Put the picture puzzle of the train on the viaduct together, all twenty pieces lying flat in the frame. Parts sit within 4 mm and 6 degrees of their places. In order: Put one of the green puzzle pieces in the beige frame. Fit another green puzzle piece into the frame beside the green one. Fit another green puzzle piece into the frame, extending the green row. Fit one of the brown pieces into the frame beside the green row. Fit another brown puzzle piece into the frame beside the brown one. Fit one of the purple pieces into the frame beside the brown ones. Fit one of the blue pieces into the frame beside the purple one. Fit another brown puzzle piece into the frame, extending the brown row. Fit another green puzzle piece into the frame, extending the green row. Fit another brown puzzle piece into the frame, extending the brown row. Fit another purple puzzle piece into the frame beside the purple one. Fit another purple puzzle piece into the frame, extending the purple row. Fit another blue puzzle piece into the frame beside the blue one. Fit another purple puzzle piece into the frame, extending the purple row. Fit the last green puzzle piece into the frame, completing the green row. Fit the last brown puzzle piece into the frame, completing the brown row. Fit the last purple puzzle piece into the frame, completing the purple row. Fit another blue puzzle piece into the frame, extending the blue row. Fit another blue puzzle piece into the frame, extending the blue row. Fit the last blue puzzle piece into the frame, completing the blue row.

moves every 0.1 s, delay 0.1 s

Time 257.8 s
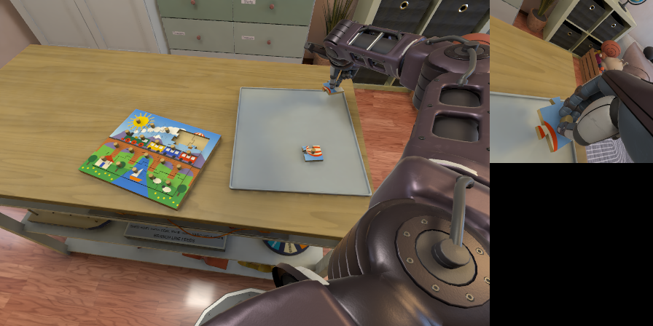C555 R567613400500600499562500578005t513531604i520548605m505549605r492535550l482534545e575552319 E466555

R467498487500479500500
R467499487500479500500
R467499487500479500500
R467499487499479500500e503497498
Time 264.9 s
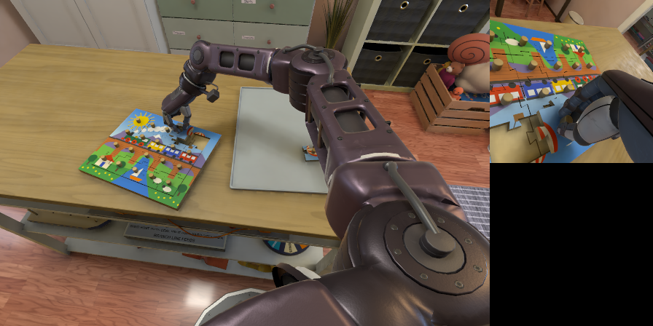C555 R457619362500600494403498474005t512530605i520548606m505548605r492535551l482534546e530562333 E466555

R500507498r500500499
R500505499l500500499
R500505499
R500505499m500497499
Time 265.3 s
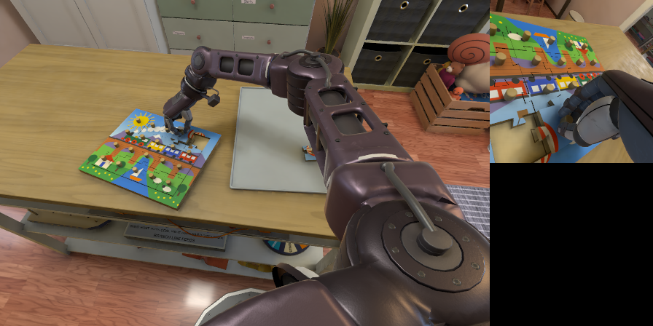C555 R457623362499600494403498474005t512531604i520548605m505548605r492535550l482534545e529564332 E466555

R499505499500501500500t500505499
R499504498500502500500
R499502498500502500500
hold
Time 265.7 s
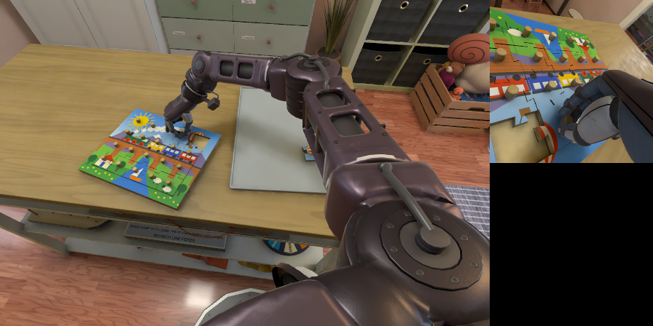C555 R457625362499600494403498476005t512531604i520548605m505548605r492534550l482534545e529565332 E466555

hold
R500498499t500503499i500499499m500499499
Rt500499500i500499500m500499500
R500497499t500498500i500502500m500502500
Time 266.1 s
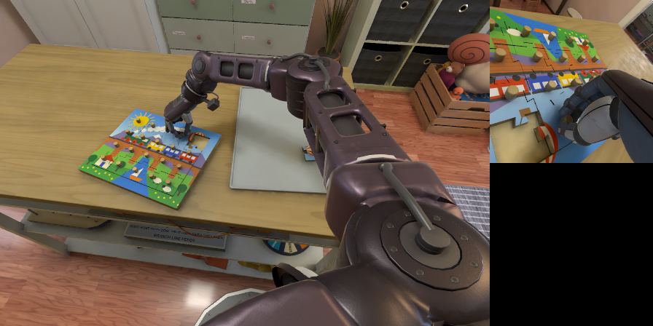C555 R457624362499600494403498477005t512530604i520548605m505548605r492534550l482534545e529565332 E466555

R500496499t500496500i500505500m500504500
R500493499t500490500i500511500m500511500r500500501l500500501
R500489499501501500500t500489500i500511500m500511500r500500503l500499502
R504482498501504500500
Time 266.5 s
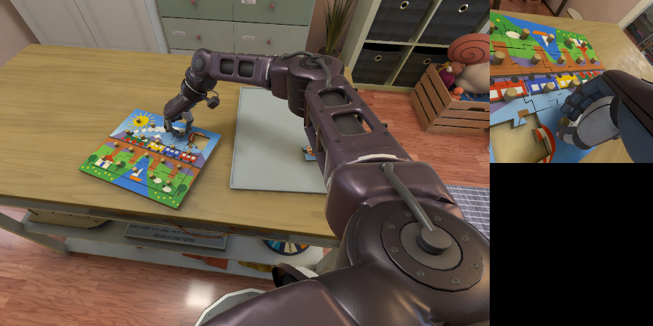C555 R457623362499600494403498477019t512524605i520555605m505555605r492534550l482534546e530564332 E466555

R511477497500507500500r499500503l500499502
R526477495500511500500l500499502e538479500
R540481492501516500500r500500502l500500501e554479495
R553487490501519499500l500500501e564482488
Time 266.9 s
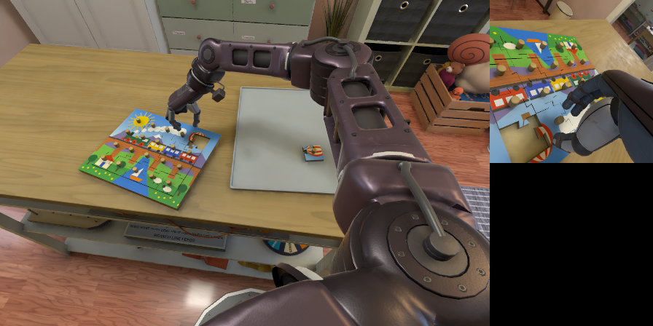C555 R464615361499600495401498488030t512518604i520560605m505561605r491534554l482533548e539559332 E466555

R558493489501520500500l500500501e564488482
R560498489500521500500
R559499489500521500500
R560499489500521499500
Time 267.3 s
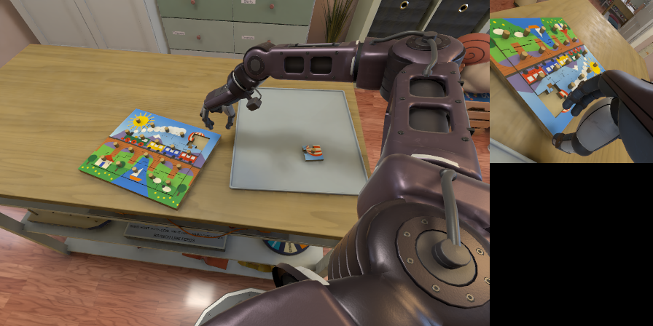C555 R487612357498600497402498517030t512518604i520560605m505561605r492534555l482533549e564553325 E466555

R559500489501521499500
R559500489501521499500
R559500490500521499500r500499501
R560500490500521498500
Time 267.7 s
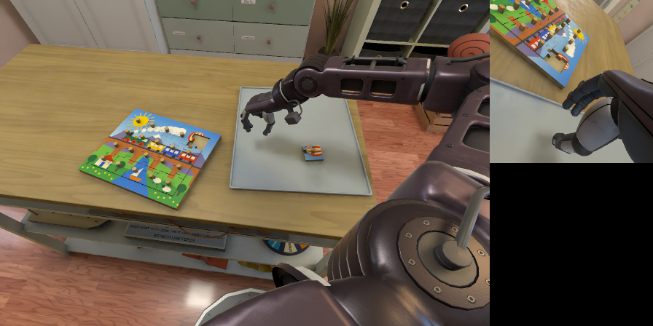C555 R512612353498600499411498545030t512518604i520560605m505561605r492534555l482533549e585552310 E466555

R559500490500520498500
R555502490500519499500
R550505492500518499500
R541510493500515499500
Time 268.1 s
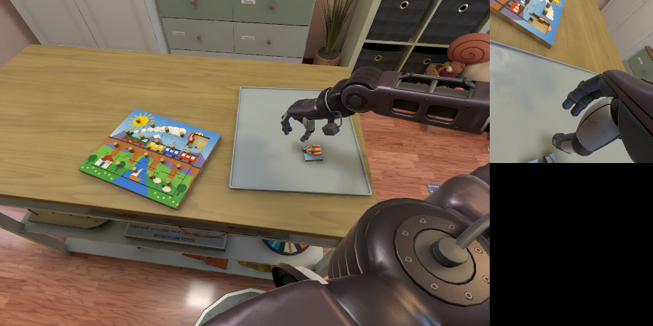C555 R535613349499600500427499568030t512518604i520560605m505561605r492533556l482533550e598551292 E466555

R530513495500512499500
R517512497500508499500
R508510499500505499500
R502506500
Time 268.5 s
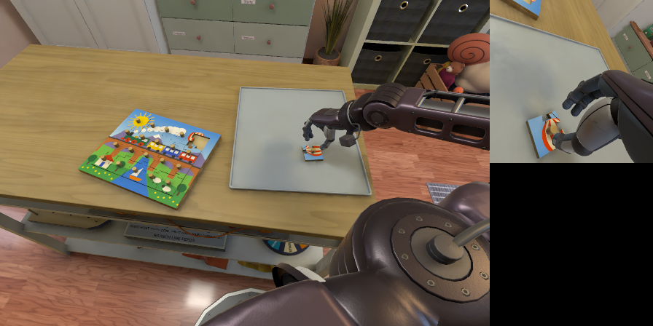C555 R546617347500600500438500579030t512518604i520560605m505561605r492533556l482533550e602550282 E466555

hold
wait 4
R498500501
hold
R498500500500501500500
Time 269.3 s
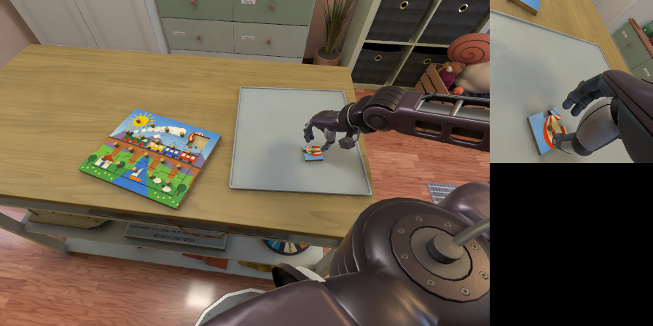C555 R546618347500600500439500579030t512518604i520560605m505561605r492533556l482533550e602550283 E466555

hold
hold
hold
R499505500t501505500i500495500m500495500e499505499
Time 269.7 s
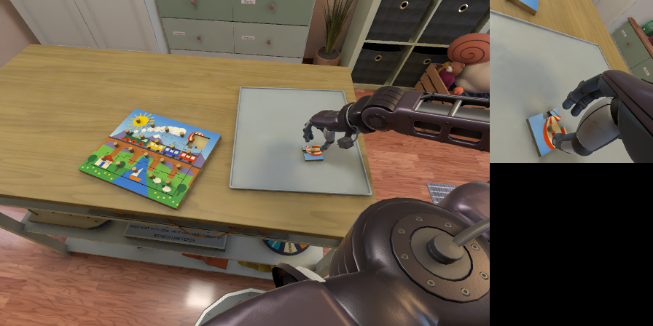C555 R546618347500600500440500580030t512518604i520560605m505561605r492533556l482533550e602550283 E466555

R499510500
R499515500t500505500i500495500m500495500
R499516499t500504500i500495500m500495500
R499513499t500504500i500495500m500495500
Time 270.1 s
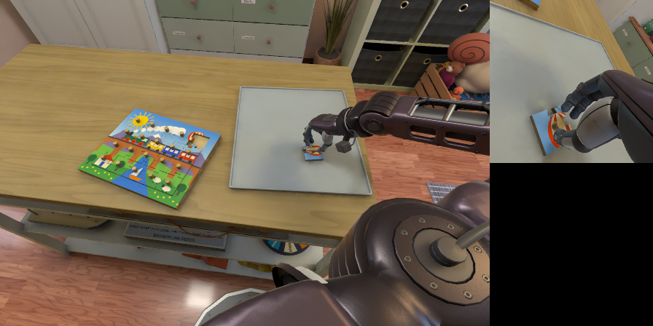C555 R546622347500600500440500580020t513523604i520555605m505556605r492533556l482533550e602551284 E466555

R499508499t500504500i500495500m500495500
R499504500t500504500i499495500m500495500
Rt500504500i499496500m500495500
Rt500505500
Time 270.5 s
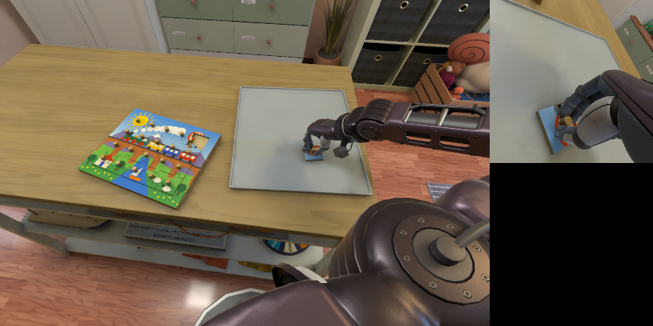C555 R546626347500600500440500580009t513528605i520549605m505549605r492533556l482533550e601552285 E466555

Rt500502499m500499499
Rt500506498i500497499m500498498r500500498l501501499
Rl501500498
R499496499i500496499m500497499r500500497
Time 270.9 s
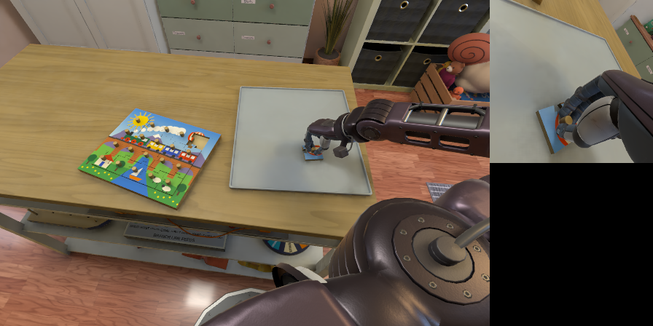C555 R546626347500600500440500580006t513530604i520548605m505548605r492533555l482533549e601552285 E466555

R499492499l500500498
R499486499r500500498l500500498
R499481500t501505499i499497499r500500498
R499481500
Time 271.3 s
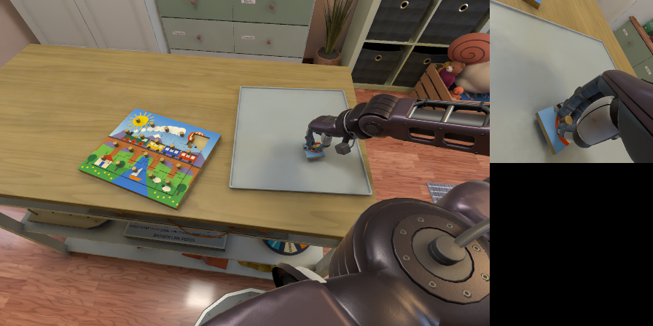C555 R546622347500600500440500580005t513530604i520547605m505547605r492533552l482533547e602551284 E466555

R499484499
R499491499
Rr500501499l500501499
Rt501504499i499498499m500498500
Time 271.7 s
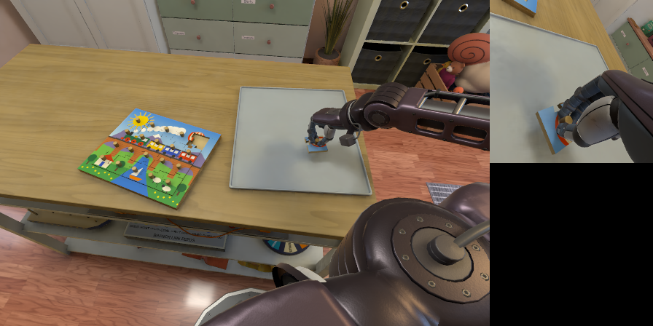C555 R546616347500600500440500580005t513530604i520547605m505547605r492533551l482533546e602550282 E466555

Rl500501500
hold
R498498500500499500500
R497495500500498500500
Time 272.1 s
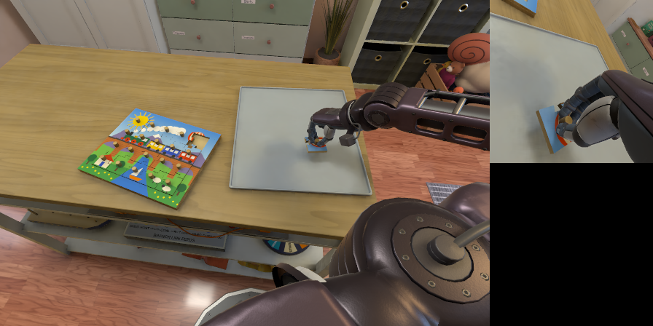C555 R546616347500600500440500580005t513530604i519547605m505547605r492534550l482534546e602550282 E466555

R492493501500496500500
R484491501500493500500
R475492503500490500500
R465493504500487500500
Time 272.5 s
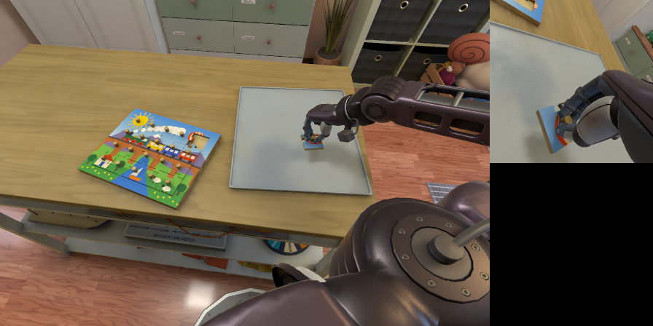C555 R542613348500600500434500575005t513529604i519547605m505547605r492534550l482534546e602550283 E466555

R458495505500484500500
R452497505500481500500
R449499506500480500500
R447499506499480500500
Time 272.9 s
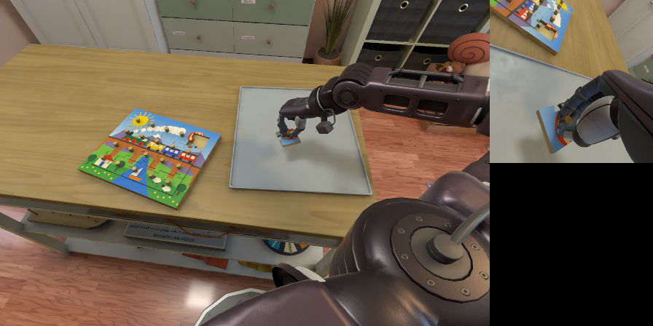C555 R523612350500600500416500555005t513529604i519547605m505547605r492534550l482534546e594551299 E466555

R448499505499480501500e469501539
R448499505500480501500e466499538
R449500505500480501500e462498536
R449500505500480500500t500504499i500497499m500498499
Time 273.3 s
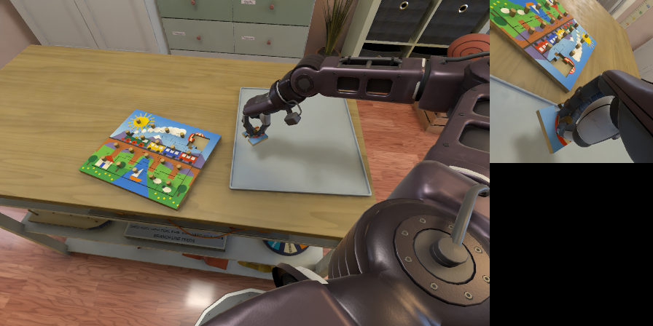C555 R505613352499600499405500532005t513529604i519547605m505547605r492534550l482534546e584552311 E466555

R448499505500480500500t500505498r499501500
R448500505500480500500
R450501505500481501500t500506498i499496499r500501499l500500499
R455503504500483501500m500497499
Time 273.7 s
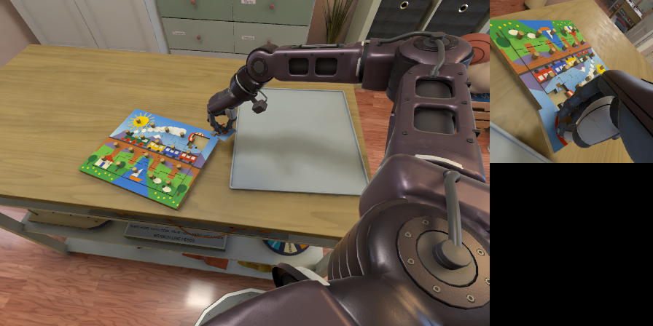C555 R484613355500600498400500505005t513530604i520547605m505547605r491535550l482534546e566552324 E466555

R462505503500485500500
R470508502500488500500
R480509501500491500500
R490508500500494500500
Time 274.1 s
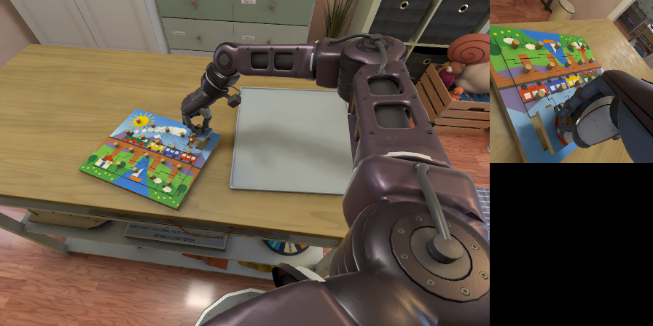C555 R470615357500600497401500485005t513530604i520546605m505547605r492535550l482534545e549556331 E466555

R496505500
hold
R500500499501500500500
hold
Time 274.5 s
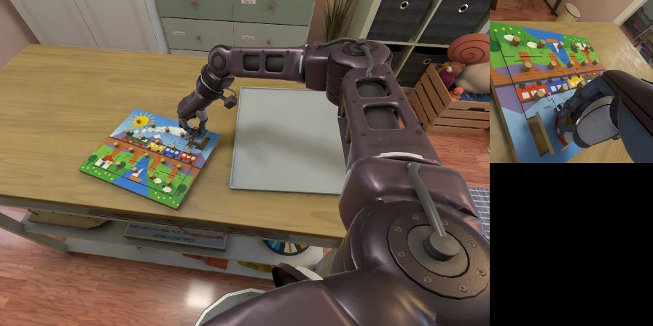C555 R468617357500600497402500481005t513530604i520546605m505547605r492535550l482534545e545558332 E466555

hold
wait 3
R500498498
hold
hold
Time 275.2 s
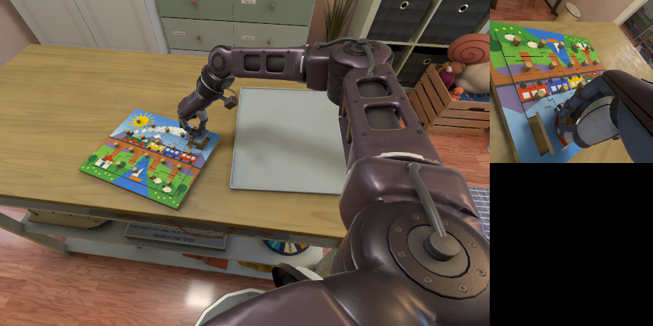C555 R468617357500600497402500481005t513530604i520546605m505547605r492535550l482534545e545558332 E466555

hold
R501504498502499503500
R501508498504499506500
R501510498
R501510498
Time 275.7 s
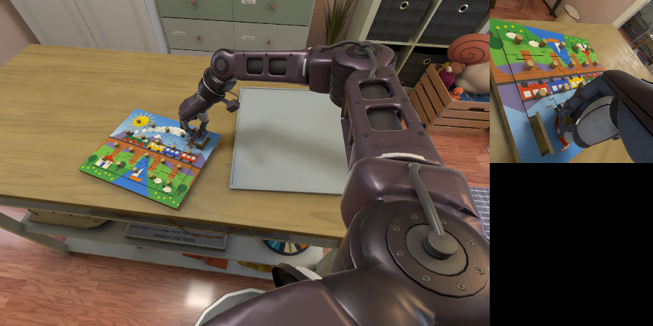C555 R469619357496600501402496480005t513530604i520546605m505547605r492535550l482534545e548560331 E466555

R500508498
R499506499
R499505499
R500505499
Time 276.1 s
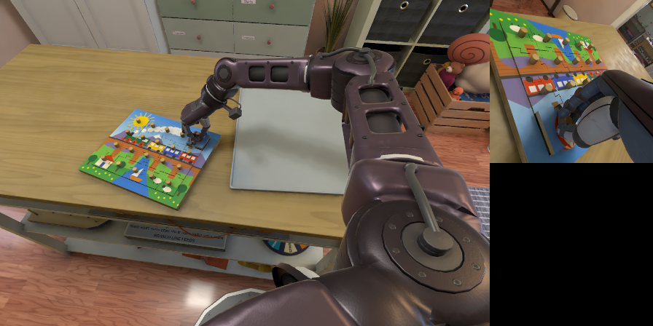C555 R469623357495600501402495480005t513530604i520546605m505547605r492535550l482534545e547562331 E466555

R500504499
R499504499500502500500
hold
hold
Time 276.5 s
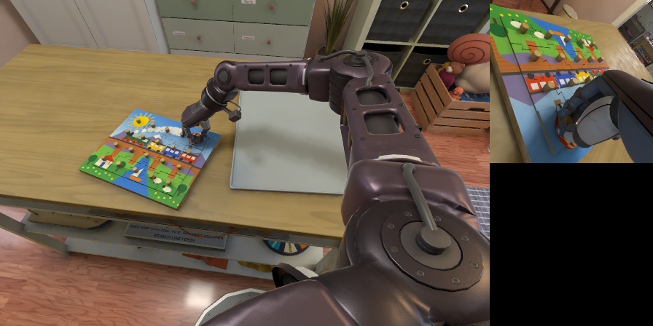C555 R469624357495600501402495481004t513530604i520547605m505547606r492535550l482534545e547562331 E466555

hold
R500498499t500504499i500498499
Rt500501500i500499500m500499500
R500497499t500499500i500501500m500501500
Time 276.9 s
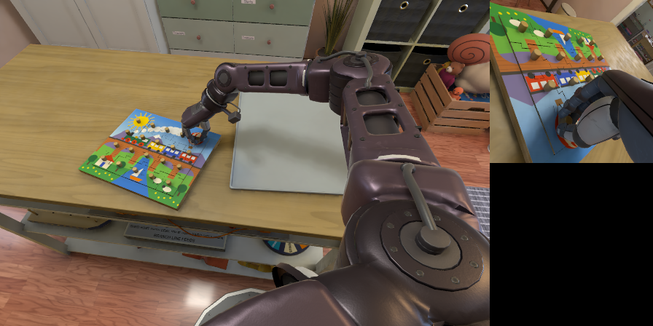C555 R469625357495600501402495482005t513529604i520547605m505547606r492535550l482534545e547562331 E466555

R500496499t500497500i500503500m500504500
R500493498t500495500i500505500m500506500e501493501
R500490498t500488500i501516500m500514499r500499502l500499502
R499486499501503499500t500492500i500512500m500511500r500498503l500499503
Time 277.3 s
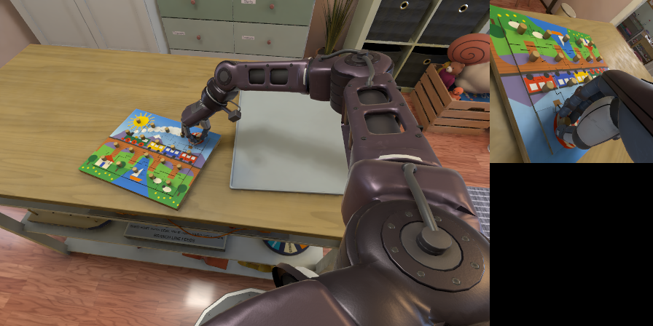C555 R469623357495600501402495482011t513527604i520549605m505550606r492535550l482534545e547561331 E466555

R499484499501506497500l500499503
R498481499501510495500r500499503l500500503
R497480499500514493500t500499500
R496478499500518492500
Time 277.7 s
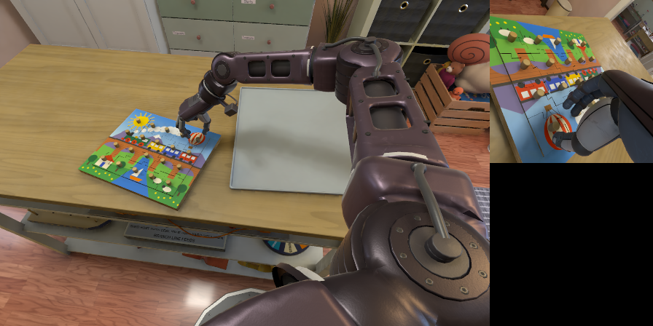C555 R468617357499600502401499489030t512519604i520561605m505561605r492533553l482533548e548556331 E466555

R495477499500519491500r500501502l501500501
R493477500499519491500
R492477501499519491500
R490478501498519491500e480478502
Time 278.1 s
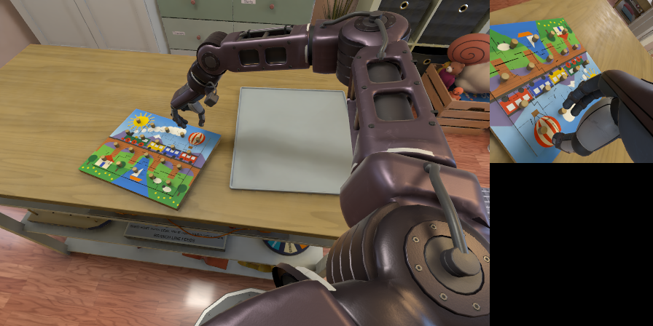C555 R467608357511599500402511514030t512518604i520561605m505561606r492534555l482533550e545547332 E466555

R489478501497520491500
R487479501497520492500
R486480502497519492500
R484481503496519492500
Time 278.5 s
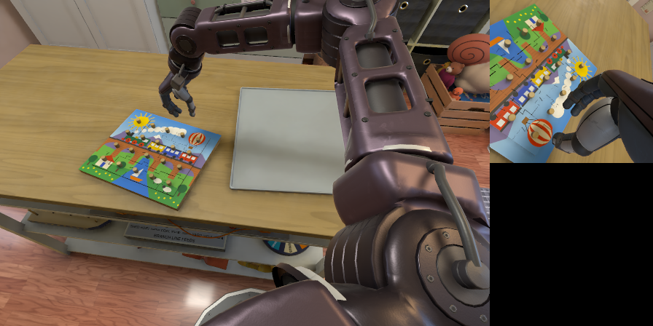C555 R463599358523597491413525542030t512518604i520561605m505561606r492534556l482533550e534538333 E466555

R483483503495519492500
R483483503495519493500
R483484503495519493500
R484485503495518494500e466488493
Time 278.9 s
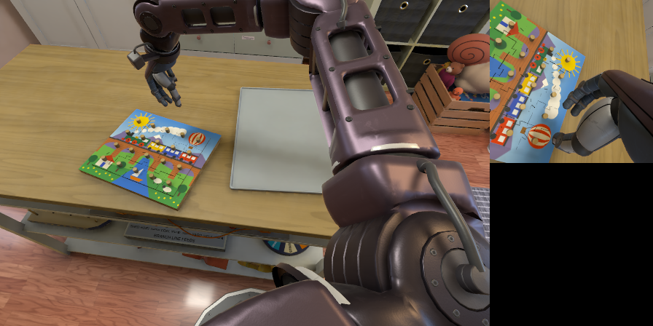C555 R457593359528593478428535559030t512518604i520561605m505561606r492534556l482533550e525535332 E466555

R485486502495516495500e467486491
R488487502495514496500e472487490
R490490501496511497500e477493492
R493493500498507498500e485497495
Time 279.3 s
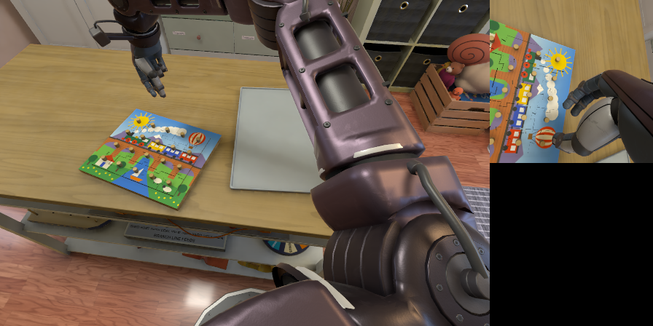C555 R451587360528589464446545571030t512518604i520561605m505561606r492534556l482533550e512530329 E466555

R496496500499504499500e491499497
hold
R500499499500501500500
hold
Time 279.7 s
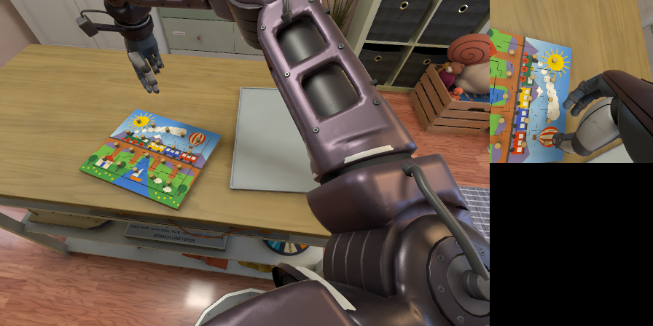C555 R449585361527588460452548573030t512518604i520561605m505561606r492534556l482533550e507529327 E466555

hold
hold
hold
hold
